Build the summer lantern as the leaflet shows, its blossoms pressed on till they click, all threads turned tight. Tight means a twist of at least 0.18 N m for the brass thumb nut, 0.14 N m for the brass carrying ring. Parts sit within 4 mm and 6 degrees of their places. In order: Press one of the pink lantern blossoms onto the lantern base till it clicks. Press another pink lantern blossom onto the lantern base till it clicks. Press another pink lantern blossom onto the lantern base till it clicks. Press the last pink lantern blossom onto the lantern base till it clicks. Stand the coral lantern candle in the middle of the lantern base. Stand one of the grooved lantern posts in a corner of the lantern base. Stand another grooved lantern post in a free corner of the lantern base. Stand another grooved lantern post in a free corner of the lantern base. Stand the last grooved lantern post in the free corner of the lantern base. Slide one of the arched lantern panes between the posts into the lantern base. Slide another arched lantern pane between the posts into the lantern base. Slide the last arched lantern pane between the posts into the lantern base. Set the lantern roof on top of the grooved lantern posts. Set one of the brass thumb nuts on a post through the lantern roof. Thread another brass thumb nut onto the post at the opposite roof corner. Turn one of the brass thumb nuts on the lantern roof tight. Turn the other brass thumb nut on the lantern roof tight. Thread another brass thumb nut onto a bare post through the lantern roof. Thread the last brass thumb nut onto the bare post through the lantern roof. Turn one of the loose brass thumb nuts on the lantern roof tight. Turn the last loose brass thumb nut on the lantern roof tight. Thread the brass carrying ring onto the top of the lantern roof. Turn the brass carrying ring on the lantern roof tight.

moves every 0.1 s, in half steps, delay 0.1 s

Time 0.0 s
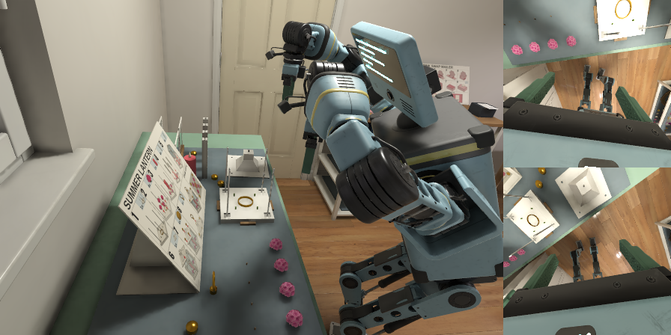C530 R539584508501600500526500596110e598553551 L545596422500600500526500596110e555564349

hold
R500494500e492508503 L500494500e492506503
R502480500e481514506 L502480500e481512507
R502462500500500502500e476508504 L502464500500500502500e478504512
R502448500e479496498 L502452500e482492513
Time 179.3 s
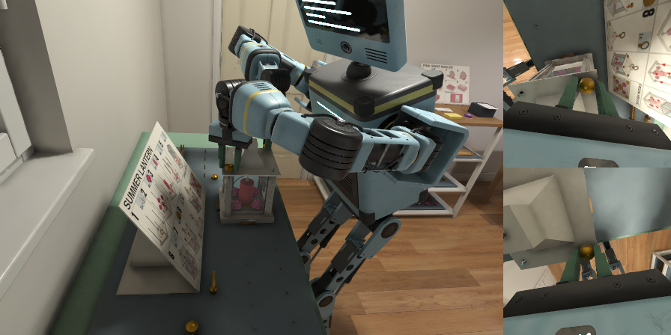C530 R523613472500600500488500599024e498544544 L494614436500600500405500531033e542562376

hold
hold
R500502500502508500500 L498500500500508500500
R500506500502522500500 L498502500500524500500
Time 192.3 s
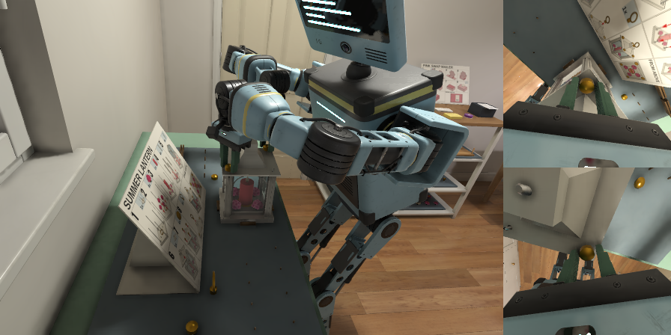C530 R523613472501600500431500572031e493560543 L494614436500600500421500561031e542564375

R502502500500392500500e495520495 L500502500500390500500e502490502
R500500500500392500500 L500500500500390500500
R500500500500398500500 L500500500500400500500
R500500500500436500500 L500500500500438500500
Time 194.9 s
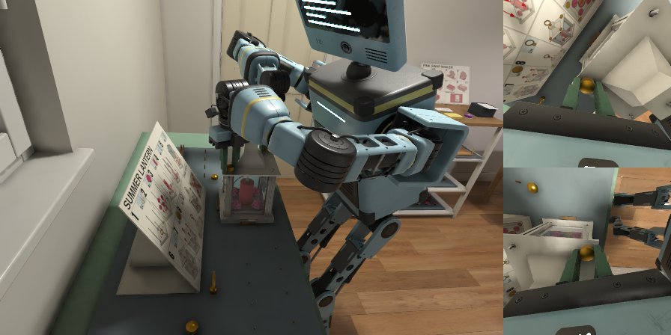C530 R523614472501600500598499520025e498546543 L494614436500600500594500535025e541569375

R500498500500608500500e514468501 L498500498500608500500
R500498500500610500500 L498500498500610500500
R500498500500610500500 L498500498500610500500e500504500
R500498500500608500500 L498500498500608500500
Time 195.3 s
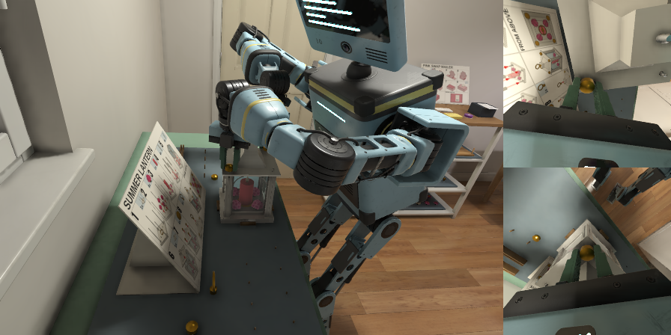C530 R523614472501600500586500449025e500541543 L494614436500600500593500463025e541570376

R500498500500608500500e520466496 L498500498500608500500
R500498500502610500500 L498500498500610500500e498504500
R500498500502610500500 L498500498500610500500
R500498500500608500500e527462491 L498500498500608502500
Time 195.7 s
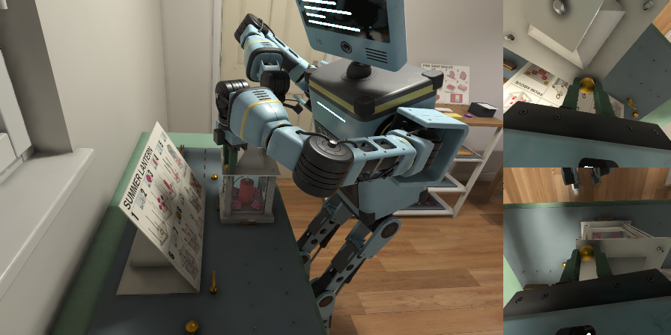C530 R523614472501600500520500402025e504534542 L494614436500600500536500407025e540571376

R500498500500608500500 L498500498502608502500
R500498500500610500500 L498500498502610500500e500500500
R500498500500602500500 L498500500500602500500
R500498500500564500500 L498500500500564502500
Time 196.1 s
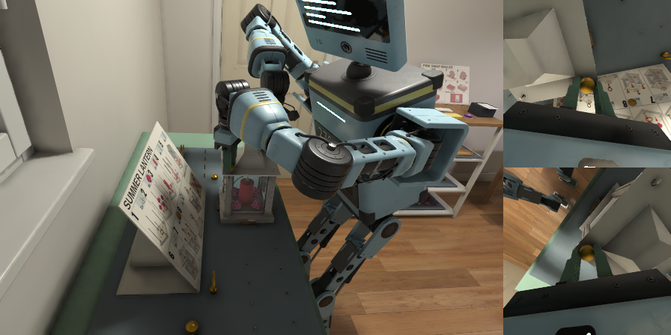C530 R523614472501600500442501419025e510526540 L494614436500600500455500411025e540572376

hold
L498500500500504500500
R500498500500500500500
hold
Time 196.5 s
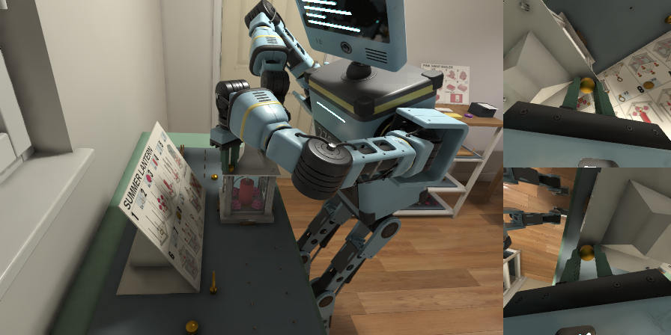C530 R523614472501600500421501438025e512523539 L494614436500600500432500427025e540573376

R500498500500492500510 L498500500500490500510
R500498500500454500506 L498500500500452500506
R500498500500412500500 L500500500500412500500
R498500500500394500500e473534509 L500500500500394500500e502492498
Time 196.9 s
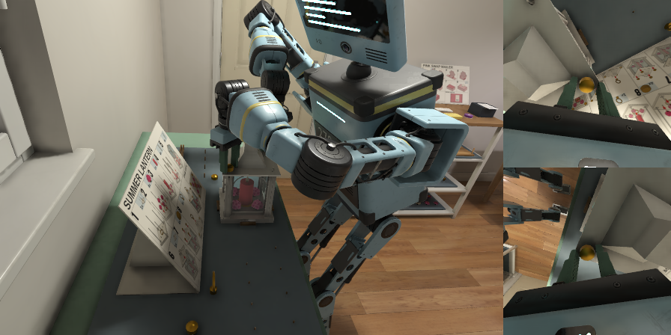C530 R523613472501600500431501427031e511524540 L494614436500600500444500417034e540573376

R500500500500392500500 L500500500500392500500
R500500500500392500500 L500498500500392500500
R500502500500390500500 L500500500500390500500e502490500
R500500500500390500500 L500500500500390500500
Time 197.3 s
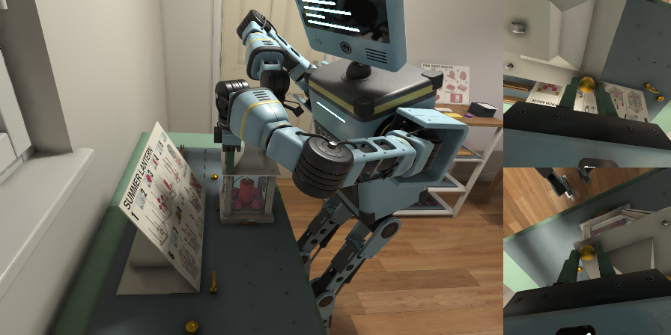C530 R523613472501600500506500400031e505532542 L494614436500600501521501402031e540572375

R500500500500392500500e483528505 L500500500500390498500
R500502500500392500500 L502502500500390498500
R500500500500390500500 L500498500498392500500
R500500502500390500500e485530505 L500500500500392500500e500490500
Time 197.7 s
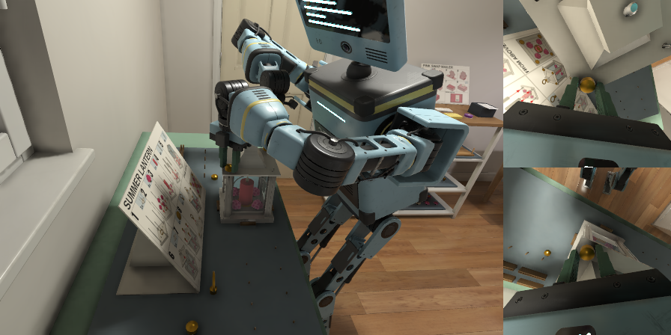C530 R523614472501600501578500437031e501540543 L494614436500600500587500450031e541570375

R500500500498392500500 L500500500500390500500
R500500500500392500500 L500500500500390500500
R500500500500390500500e490524500 L500498500500390500500
R500500500500390500500 L500500500500390498500
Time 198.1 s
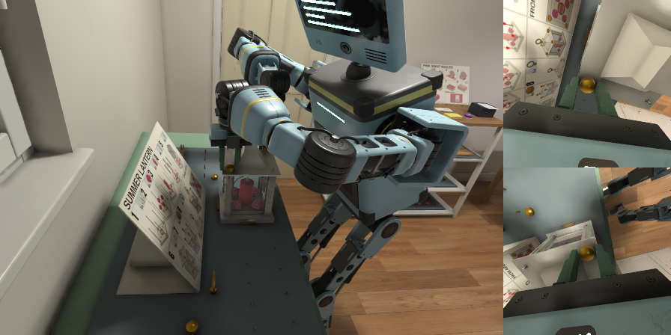C530 R523613472500600500599500514031e497547543 L494614436500600500595500530031e541569375

R500500500500390500500 L500500500500392500500
R500502500500392500500e489528498 L500502500500392500500e500494500
R500500500500392500500 L500498500500390500500
R502500500500390500500e493522497 L500498500500390500500e502488500
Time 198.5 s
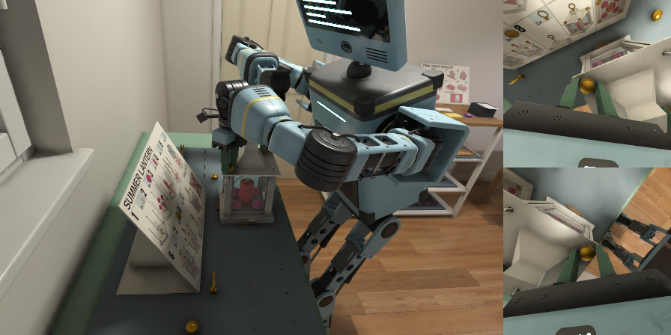C530 R523614472500600500556500583031e495552543 L494614436500600500542500591031e541567375

R500500500500390500500 L500500500500392500500
R500500500500392500500 L500500500500392500500
R500500500500390500500e493520497 L500502500500390500500e502490502
R500500500500390500500 L500500500500390500500
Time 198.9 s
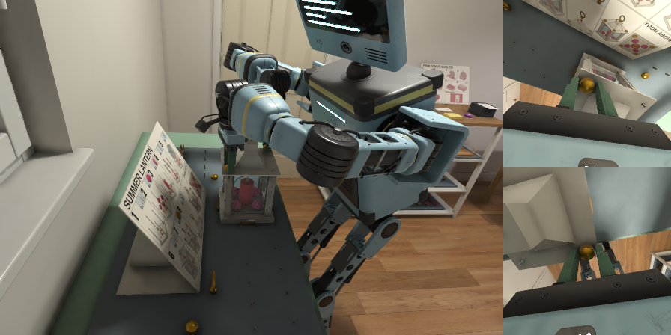C530 R523613472501600500477500597031e493558543 L494614436500600500462500592031e541565375

R500500500500390500500 L500498500500390500500e504486499
R500502500500390500500 L500500500500390500500
R500500500500390500500e497516494 L500500500500390500500
R500500500500392500500 L500500500500392500500e502486502
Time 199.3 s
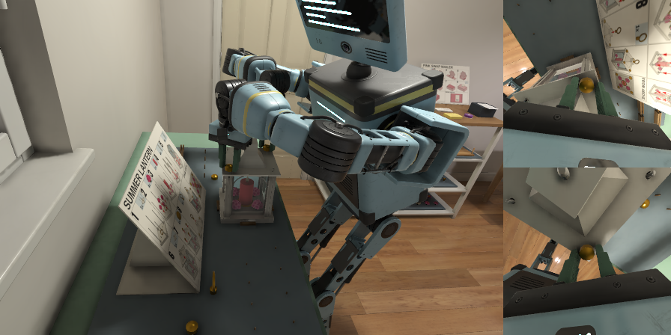C530 R523613472501600500412501548031e492563543 L494614436500600500406500533031e542563376

R500498500500400500500 L500500500500398500500
R500500500500436500500 L500498500500436500500
L500502500500478500500
hold
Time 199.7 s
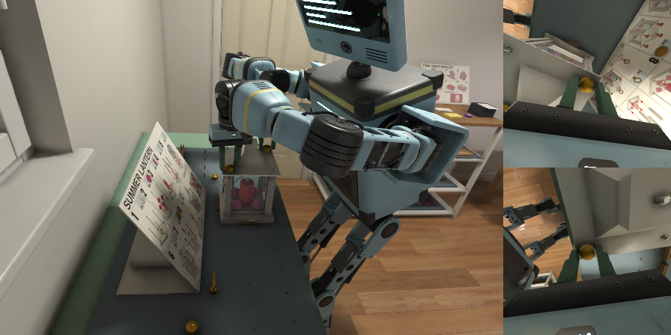C530 R523614472501600500402501482031e492566542 L494614436500600500406500467031e542560376

hold
R500500500500546502484 L500500500500546500484
R500500500500592502500 L500500500500592500500e500508498
R500500500500608500500 L500500498500610500500
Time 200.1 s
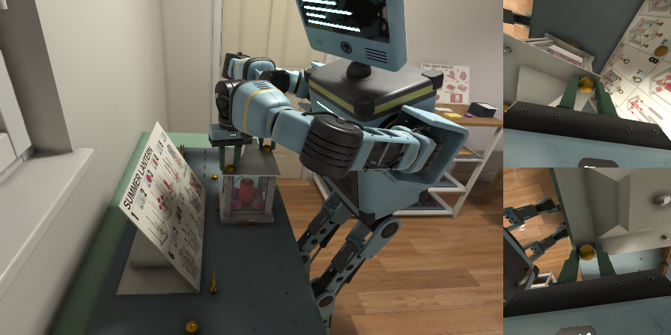C530 R523614472500600500400501494031e492566542 L494614436500600500402500478026e542561376

R500500500500608498500e505476505 L498500498500610500500
R500500500500610500500 L498500498500608500500
R500500500500610500500 L498500498500608500500e500508498
R500500500500610500500 L498500498502610500500
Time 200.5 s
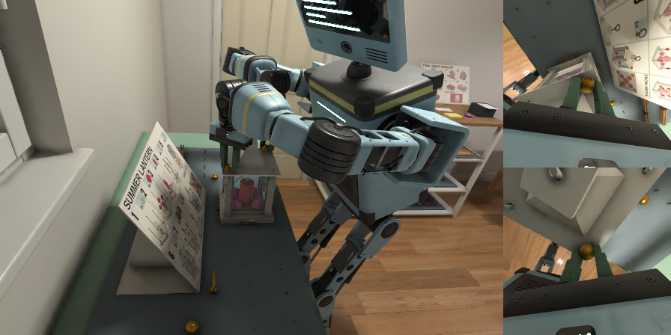C530 R523614472500600500428500569025e493561543 L494614436500600500418500557024e542564376

R500500500500610500500e507474503 L498500498502610500500
R500500500500610500500 L498500498500610502500
R500500500500608500500 L498500498500610502500e500506498
R500500500500610500500 L498500498500610502500
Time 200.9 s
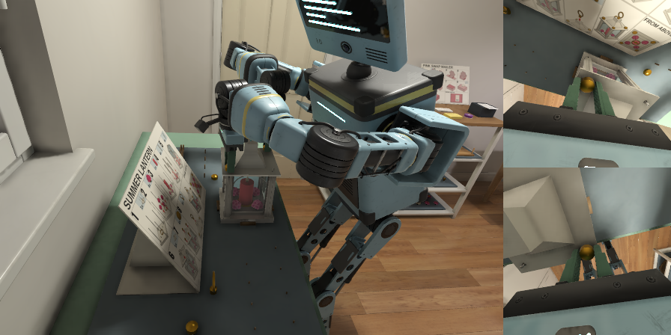C530 R523614472500600500503500600025e494556543 L494614436500600500487500599024e541566375

R500500500500610500500e509470504 L498500500500608500500
R500498500500610500500 L498500500500610500500
R500498500500610500500 L498500500502610500500e500504500
R500498502500608500500 L498500500502610500500
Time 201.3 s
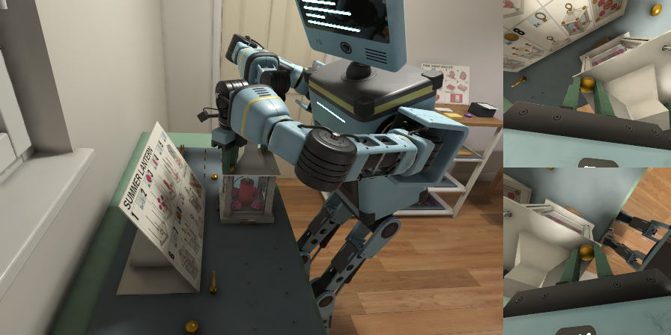C530 R523614472500600501576499565025e496550543 L494614436500600500564500577024e541568375

R500498502500610500500 L498500500502610502500
R500498502500610500500e512470500 L498500500500610502500e498508500
R500498502500608500500 L498500500500608500500
R500498502500608500500 L498500500500608500500e500502500
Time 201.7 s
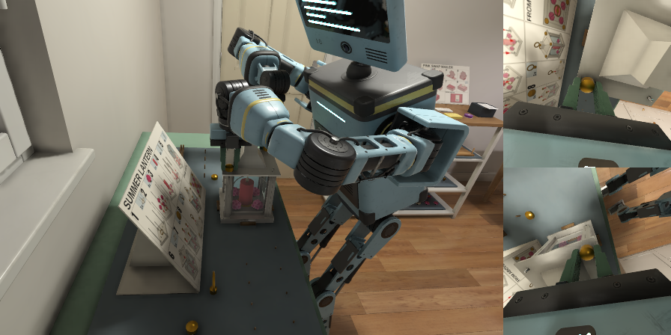C530 R523614472501600500599499488025e498545543 L494614436500600500600500504024e541569375

R500498502500610500500 L498500500500610502500
R500498502500610500500e520464496 L498500500500610502500
R500498502502608500500 L500500500500608502500
R500498502502610500500 L500500500500610502500
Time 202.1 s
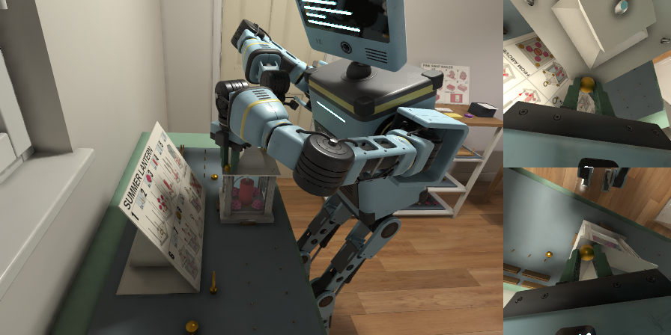C530 R523614472500600500559500419025e501538543 L494614436500600500571500429024e540571376

R500498502500610500500e523462494 L500500500500610500500e500502498
R500498500500608500500 L500500500500610500500
R500498500500610500500 L500500500500610500500
R500498500500610500500 L500500500502610500500e500502500
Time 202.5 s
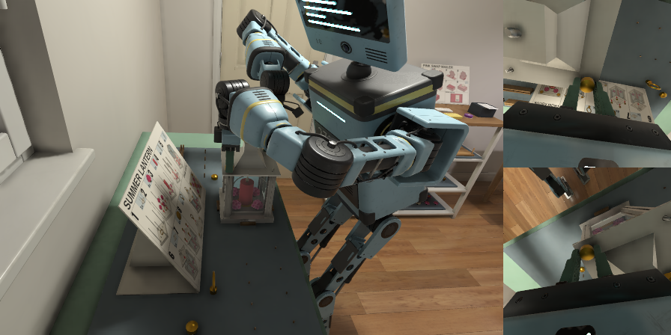C530 R523614472501600500470500405025e508528541 L494614436500600500485500401024e540572376

R500498500500602500500 L500500500502602500500
R500498500500564500500 L500500498500564500500
L500500498500522500500
hold
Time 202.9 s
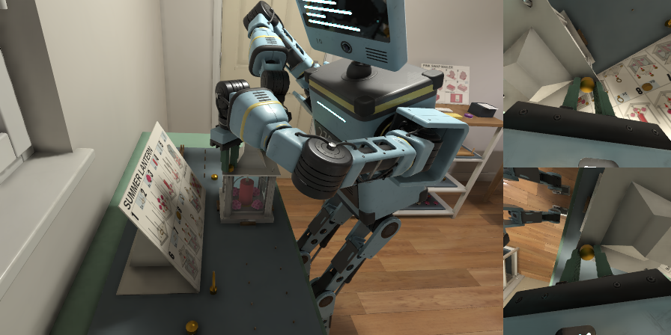C530 R523614472501600500421500438025e511524540 L494614436500600500432500427024e540573376

hold
hold
hold
R500496500
hold
hold
L500500500500500500500
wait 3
R500496500500454500510 L500500498500452500510
R500496500500408500506 L500500498500406500506
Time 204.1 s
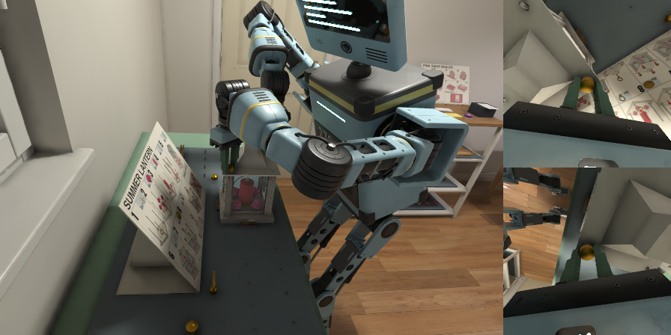C530 R523614472501600500422500438025e511524540 L494614436500600500432500427024e540573376

R500500500502392500500 L500500498500392500500
R500502500502392500500 L500500498500390500500e502492498
R500500500500392500500 L500500500500390500500
R500500500500390500500e481530506 L500498500500390498500
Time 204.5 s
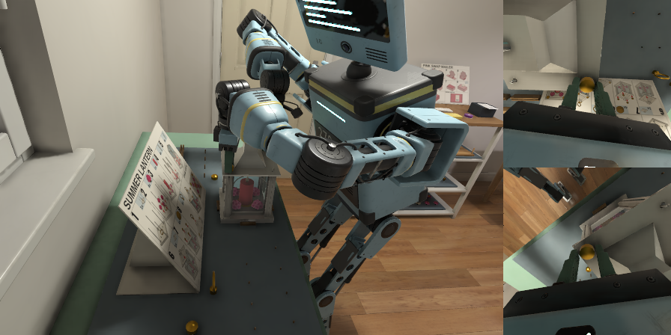C530 R523613472501600501485501401031e505532542 L494614436500600500501500400030e540572375

R500502500500390500500 L500500502500392498500
R500500500500392500500 L500500500500392500500e502492500
R502500500500392500500 L500502500500390500500
R502500500500390500500 L500498500500390500500
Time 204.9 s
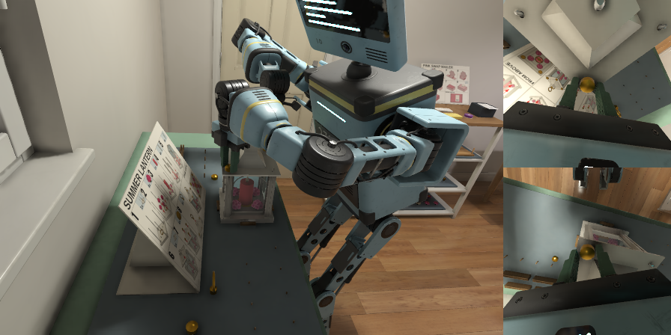C530 R523613472501600501563500422031e501539543 L494614436500600500574500433030e541571376

R500502500500392498500e486530502 L500502500500392500500e500492500
R498500500500392498500 L500500500500392500500
R500500500500390500500 L500498500500390498500
R500500500498392500500e492522499 L500498500500390498500
